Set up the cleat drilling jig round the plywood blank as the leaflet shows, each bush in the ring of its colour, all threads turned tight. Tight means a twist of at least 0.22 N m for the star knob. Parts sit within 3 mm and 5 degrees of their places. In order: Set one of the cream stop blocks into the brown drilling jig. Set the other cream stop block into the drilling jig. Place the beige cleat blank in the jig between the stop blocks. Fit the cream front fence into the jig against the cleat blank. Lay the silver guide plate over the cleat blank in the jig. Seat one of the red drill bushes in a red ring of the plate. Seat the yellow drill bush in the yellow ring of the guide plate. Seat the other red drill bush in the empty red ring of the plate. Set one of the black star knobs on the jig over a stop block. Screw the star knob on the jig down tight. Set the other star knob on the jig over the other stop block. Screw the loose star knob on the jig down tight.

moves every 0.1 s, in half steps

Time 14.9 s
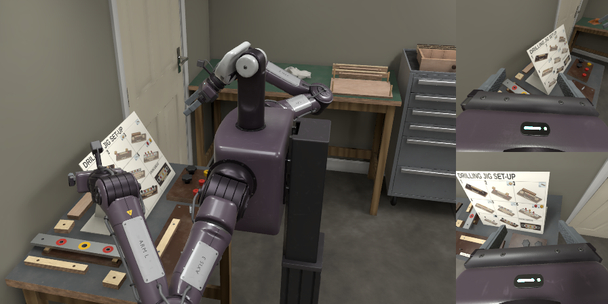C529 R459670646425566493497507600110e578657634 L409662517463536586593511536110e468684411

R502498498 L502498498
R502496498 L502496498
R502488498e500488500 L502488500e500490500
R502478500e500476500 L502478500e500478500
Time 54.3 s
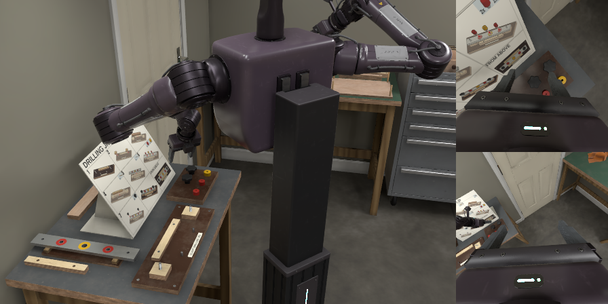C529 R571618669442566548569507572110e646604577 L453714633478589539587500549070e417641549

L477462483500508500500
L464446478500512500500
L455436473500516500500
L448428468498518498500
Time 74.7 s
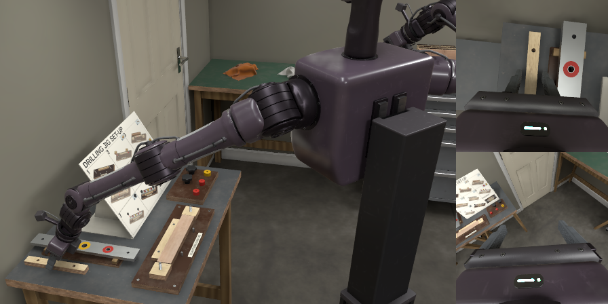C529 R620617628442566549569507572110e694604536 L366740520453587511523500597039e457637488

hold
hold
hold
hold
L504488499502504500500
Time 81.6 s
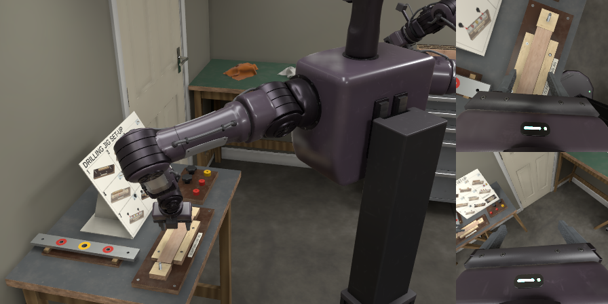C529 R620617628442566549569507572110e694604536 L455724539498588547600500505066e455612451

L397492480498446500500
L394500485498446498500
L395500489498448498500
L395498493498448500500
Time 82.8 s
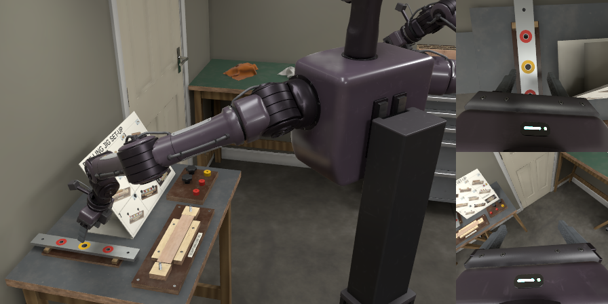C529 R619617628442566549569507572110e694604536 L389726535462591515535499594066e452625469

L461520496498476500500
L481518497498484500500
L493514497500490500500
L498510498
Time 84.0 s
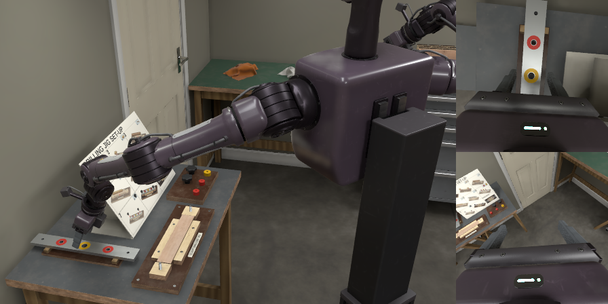C529 R620617628442566549569507572110e694604536 L384731535461591510524500597066e453630477

L504498499
hold
hold
L502506500
L502514500
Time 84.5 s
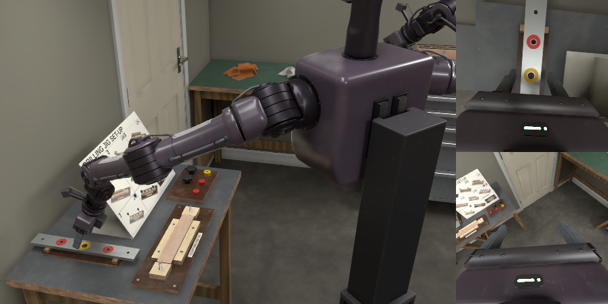C529 R620617628442566549569507572110e694604536 L385732535461591510524500597066e453630477

L504524499
L502528498
L502524498
L502514500
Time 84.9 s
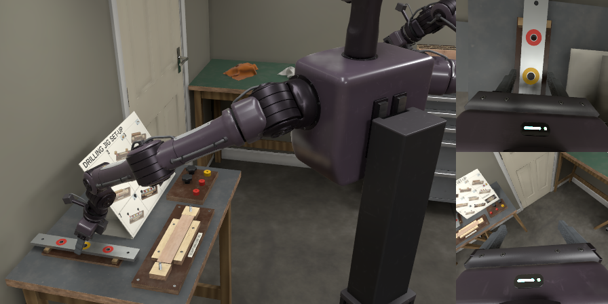C529 R620617628442566549569507572110e694604536 L385737535461591510524500597066e454633480

hold
L502500498
L502500498
hold
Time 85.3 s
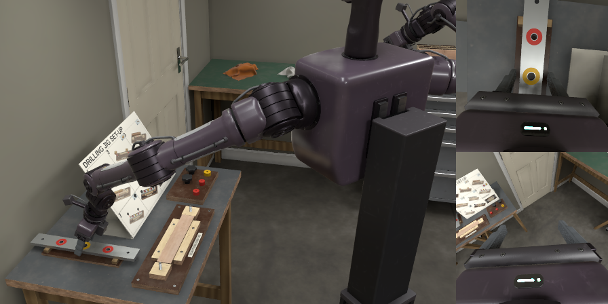C529 R620617628442566549569507572110e694604536 L385738535461591510524500597066e455634481

hold
hold
L502498498500498500471
hold
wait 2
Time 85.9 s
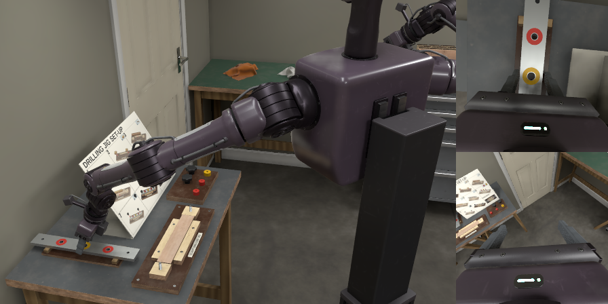C529 R620617628442566549569507572110e694604536 L385738535461591510524500597048e455634481

hold
hold
L504488497500502502500
L507470495500506502500
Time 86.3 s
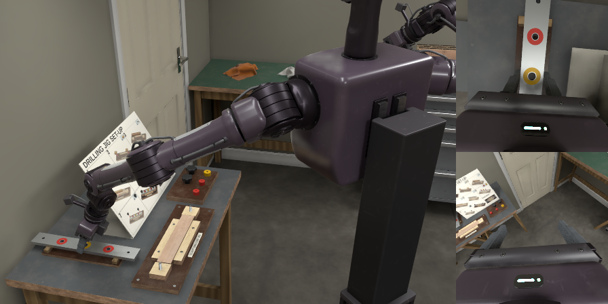C529 R620617628443566549569507572110e694604536 L385738535460591510524500597048e454633480

L520458485500514500500
L542456469500522500500
L559466454500528500500
L570478446500532500500
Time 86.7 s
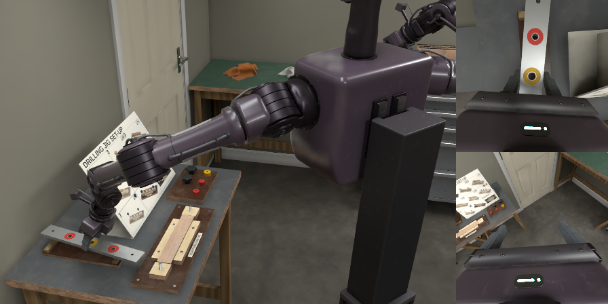C529 R619617628442566549569507572110e694604536 L394730528463591517542500591048e453624465

L574486445500536500500
L574490445500536500500
L572488448500534498500
L574490445500534498500
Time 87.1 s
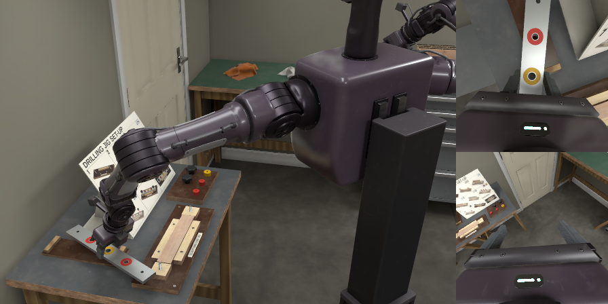C529 R619617628442566549569507572110e694604536 L410728516469591526565500576048e455612451

L574490445500534500500
L576490443500534500500
L576488447500534500500
L579488453500534500500
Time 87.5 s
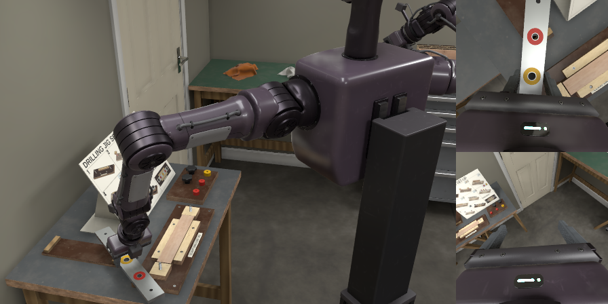C529 R620617628442566549569507572110e694604536 L427726504477591534583500556048e459600443

L586488466500532500500
L590486483500532500500
L585484512500534498500
L572484543500534498500
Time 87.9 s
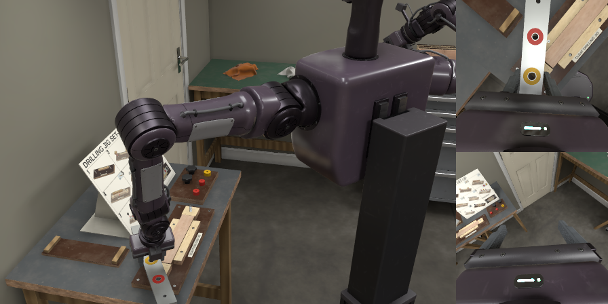C529 R620617628442566549569507572110e694604536 L445724503487592538594500533048e461593441

L554486568500534500500
L536488583500534500500
L524488587500534500500
L520488588502534500500
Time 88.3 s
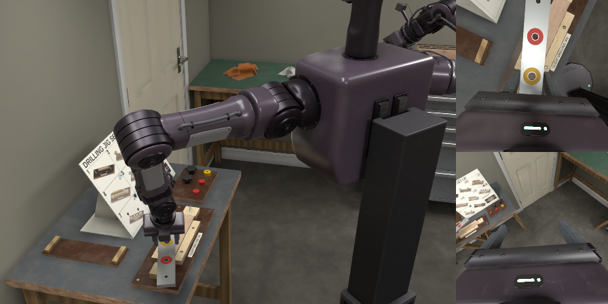C529 R619617629443566549569507572110e694604536 L453722522497592540600500507048e458600444

L518492582502532500500
L517496576502528500500
L515500564502524502500
L511504553502520502500
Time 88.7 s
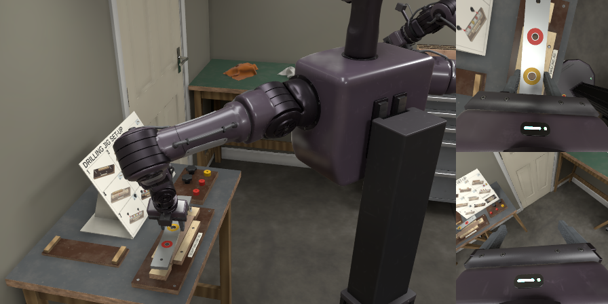C529 R620617628443566549569507572110e694604536 L456722538506591540599500486048e456611449

L510510537500516500500
L508512523500512500500
L504512512502508500500
L501510504
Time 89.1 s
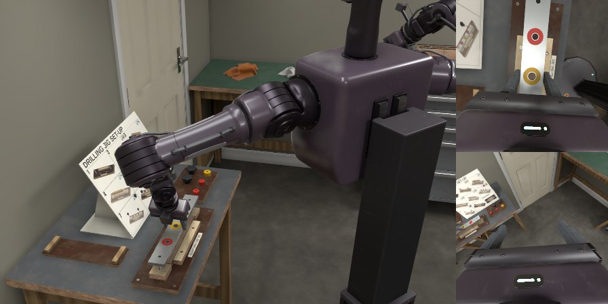C529 R620617629442566549569507572110e694604536 L457725543509591540597500478048e455617454

L502506500500502500500
L502502498e497500509
hold
hold
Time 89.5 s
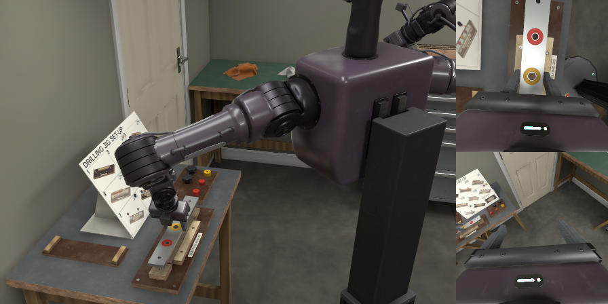C529 R620617628442566549569507572110e694604536 L457727543509591539597500477048e455618455

hold
hold
L502496498
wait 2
L502498498
L504502497
L504506497
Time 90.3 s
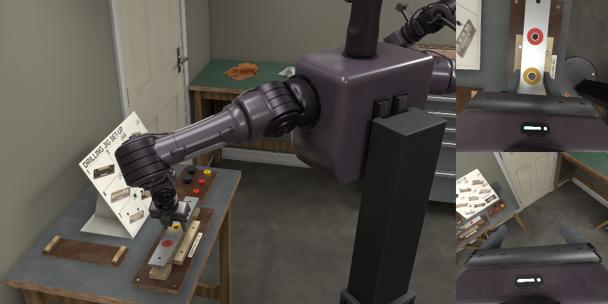C529 R620617628442566549569507572110e694604536 L457727543510591539597500477048e455618455

L502508498
L502508498
L502508498
L502506498
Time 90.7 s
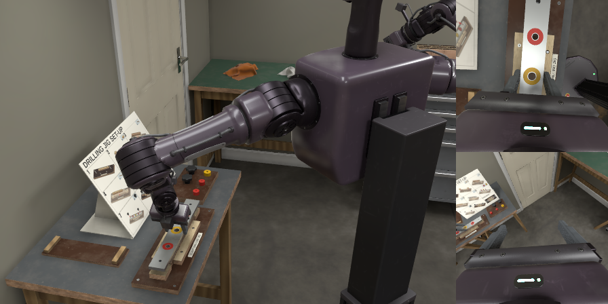C529 R620617628442566549569507572110e694604536 L457730543510592539597500477048e455620456

L502506498
L502508498
L500508500
L502506500
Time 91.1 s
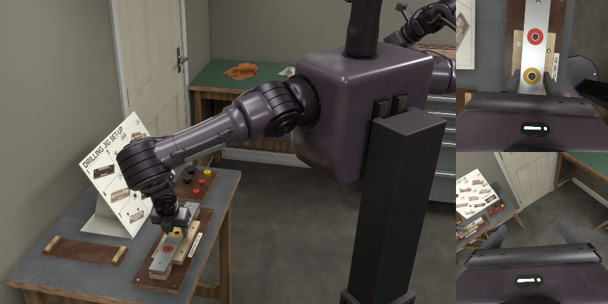C529 R620617628442566549569507572110e694604536 L457732543510592539597500477048e455621457

L502506498
L502508498
L502506498
L502502498
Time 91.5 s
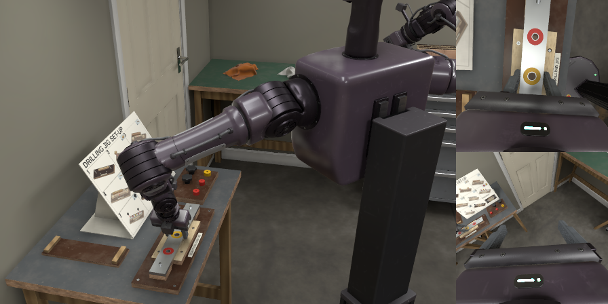C529 R620617628442566549569507572110e694604536 L457734543509591540597500477048e455622457

hold
hold
L500496498500500500500
hold
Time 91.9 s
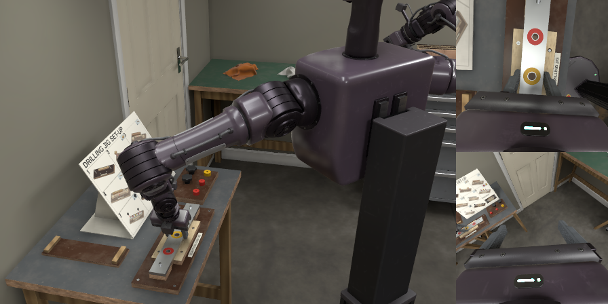C529 R620617629442566549569507572110e694604536 L457734543510591540597500477048e455622457

hold
hold
L502496498
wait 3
L502498498500500500510
L502498498500500500509
hold
hold
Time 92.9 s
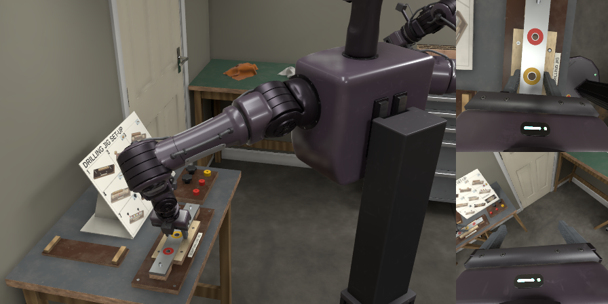C529 R620617628442566549569507572110e694604536 L457734543510591540597500477048e455622457

hold
hold
L500498500500500500495
L500484502500496500500
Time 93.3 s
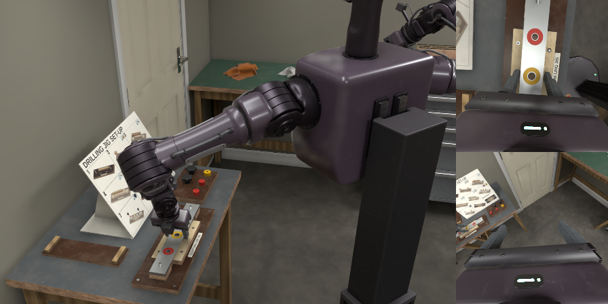C529 R620617628442566549569507572110e694604536 L457734543510591540597500477052e455622457

L503470508500494500500
L506470521500488500500
L508480535500484500500
L508486535500486500500
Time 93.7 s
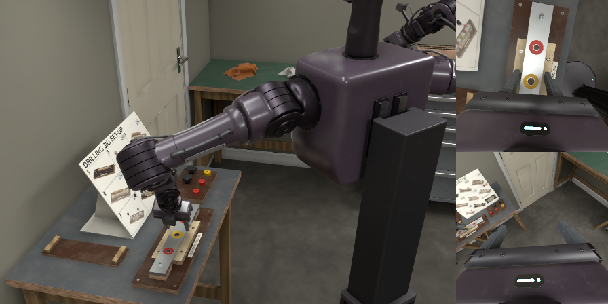C529 R620617628442566549569507572110e694604536 L458729547506591541599500485052e455621458

L507490527500490500500
L505494515502494500500
L503498506
L500498500500498500500
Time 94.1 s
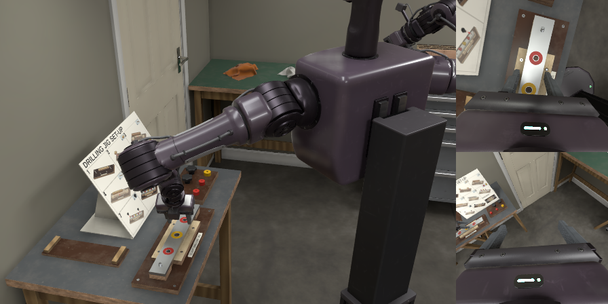C529 R620617629442566549569507572110e694604536 L459727552504591541600500490052e454623459

hold
hold
hold
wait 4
L499500496 B502498500
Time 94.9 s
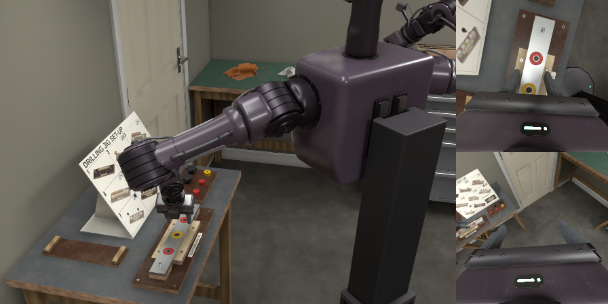C529 R620617628442566549569507572110e694604536 L459727552504591541600500491052e454623460

B508492500
L502500500 B518483500
B528474501
B536467501
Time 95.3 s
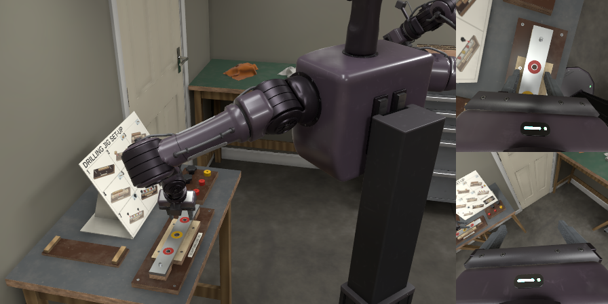C529 R621616636443565549569506572110e696604546 L460727559504591542600500491052e457623469

B542462501
B545459500
B544459501
B542462501
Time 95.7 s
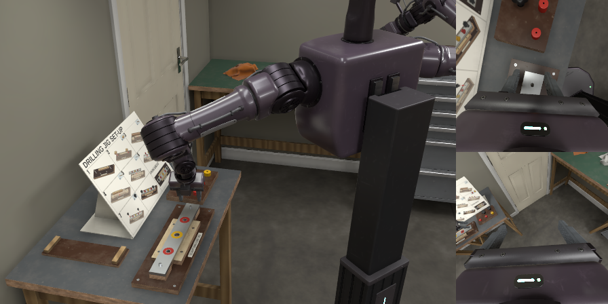C529 R626618665442566548569507572110e701604571 L466727587504591541600500491052e462623494

B537466501
B530472500
B521480500
B512489500
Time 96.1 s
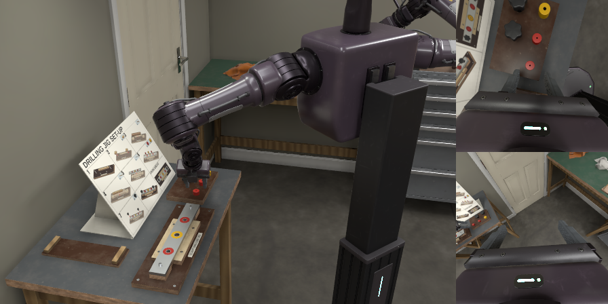C529 R630618683442566548569508572110e705604589 L470727605504591541600500491052e465623512

hold
hold
hold
hold
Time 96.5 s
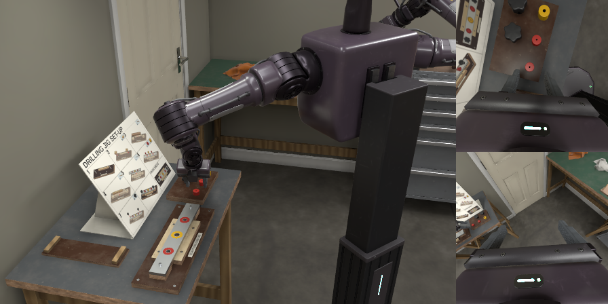C529 R630617682442566549569507572110e705604590 L470727605504591541600500491052e466623513

hold
hold
hold
hold
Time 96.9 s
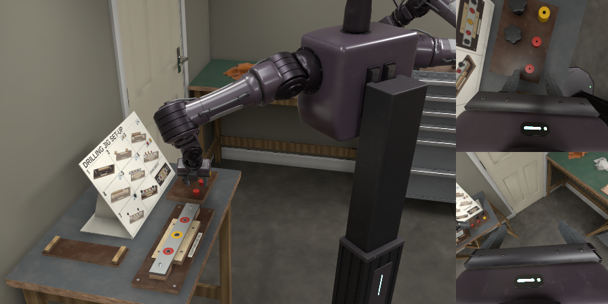C529 R630618684442566548569507572110e705604591 L470727606504591541600500491052e466623513

hold
hold
L501498504500492500500
L502498514500484500490
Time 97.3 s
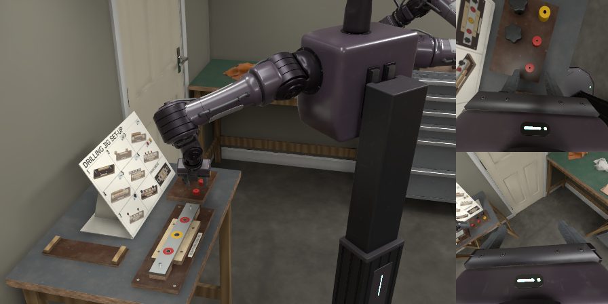C529 R630617683442566549569507572110e705604591 L470727606503591541600500494052e466623514

L503498520500476500500
L506498521500470500500
L506498523502466500500
L506498525502464502500
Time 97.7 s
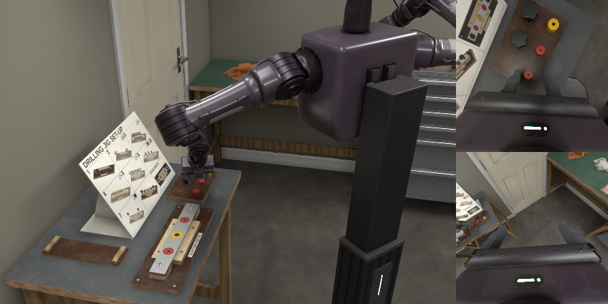C529 R630617683442566548569507572110e705604591 L470727611494591541599499515042e466627516

L504498526500462502500
L504498526500462500500
L504498526500462500500
L504498524500464500500
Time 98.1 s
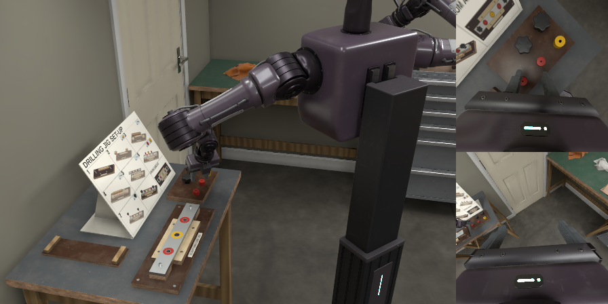C529 R630617683442566548569507572110e705604591 L471727617482591538590500543042e467633522

L504498524500464500500
L504500524500464502500
L506500521500466502500
L505502517500470500500
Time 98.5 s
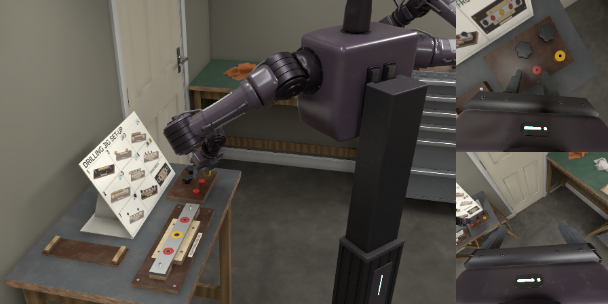C529 R630617683442566548569507572110e705604591 L472727623472591532575500566042e469640529

L502502514500474500500
L504502512500480500500
L503502508500486500500
L503504504500492500500
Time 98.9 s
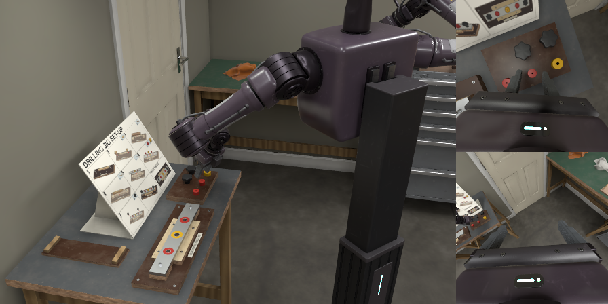C529 R630617683442566548569507572110e705604591 L473728626468591527565500576042e472644534

L500504500500496502500
L500504500
hold
hold
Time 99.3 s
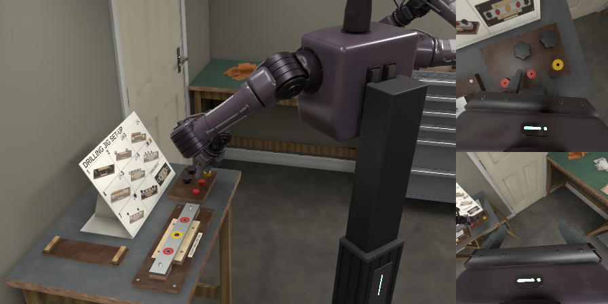C529 R630617683442566548569507572110e705604591 L473729626467591526563500578042e472645535

hold
L498508500
L496520501
L498528498
L500530498
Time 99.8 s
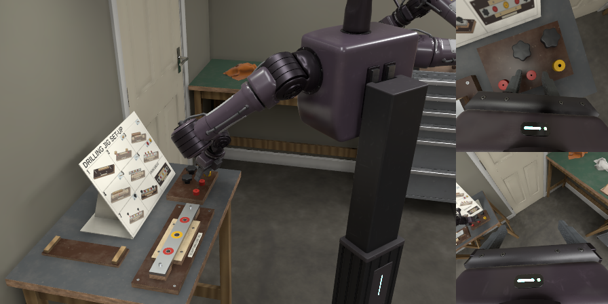C529 R630617683442566548569507572110e705604591 L473733627467590526562500578042e473646536

L500526498
L500518498
L499510496
L502504498
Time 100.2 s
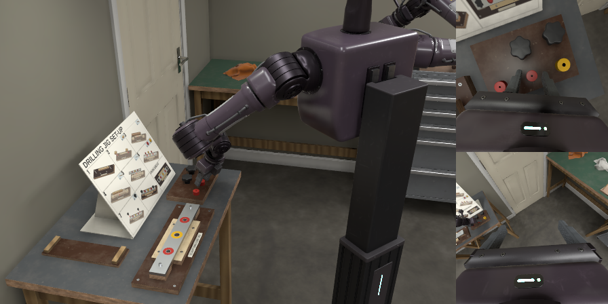C529 R630617683442566548569507572110e705604591 L472737627467591526563500578042e474647536

hold
hold
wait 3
L497498496
hold
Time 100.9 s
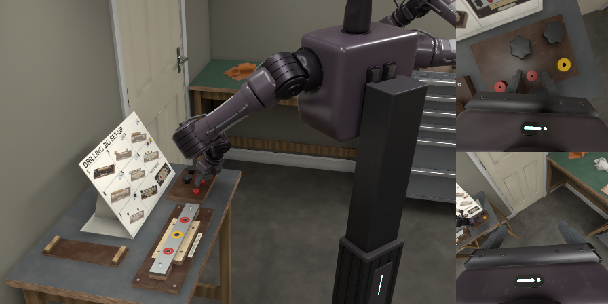C529 R630617683442566548569507572110e705604591 L472737627467590526563500578042e474647536

hold
hold
L500498498500500498471
hold
L500500498502500500500
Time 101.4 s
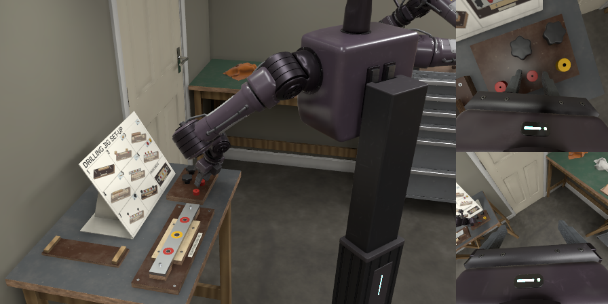C529 R630617683442566548569507572110e705604591 L472737627467591526563500578042e474647536

hold
hold
hold
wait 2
L500486498500498500500
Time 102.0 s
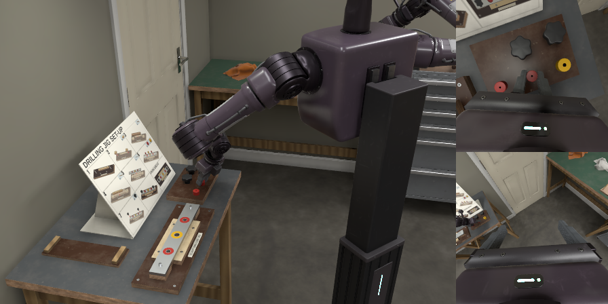C529 R630617683442566548569507572110e705604591 L472737626467591527563500578023e474647536

L500466498500496500500
L498448486500492500500
L495436468500486500500
L491438445500480500500
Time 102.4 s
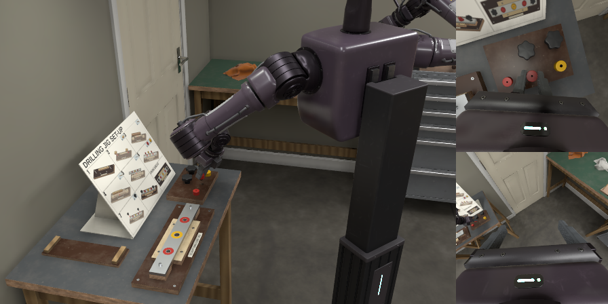C529 R630617683442566548569507572110e705604591 L472727624466591525558499582023e472645533

L485452421500478500500
R499498496 L482472406498476500500
L481488398498476500500
L483498395500476500500
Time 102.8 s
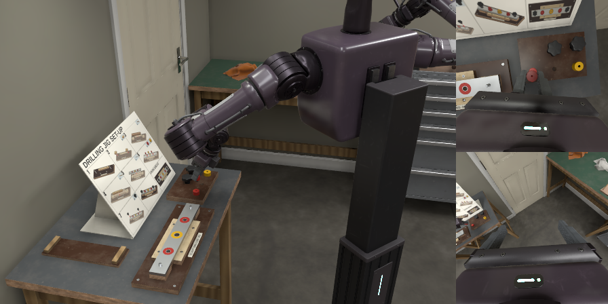C529 R630617683442566548569507572110e705604591 L468720605462591518542500591023e470638521

L483500397500476500500
L483500397500476500500
L483500397500476500500
L486502401498478500500
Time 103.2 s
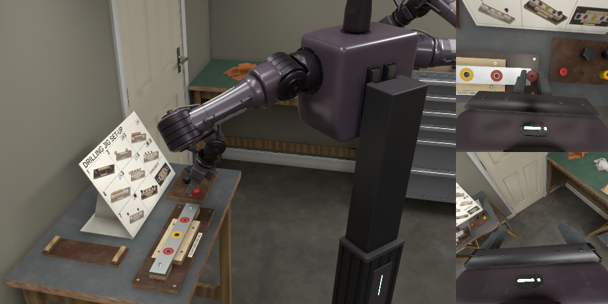C529 R630617683442566548569507572110e705604591 L464720582459590511525499597023e468625507

L487506411498480500500
L488510425500482500500
L490512439500486500500
L492516453500488500500
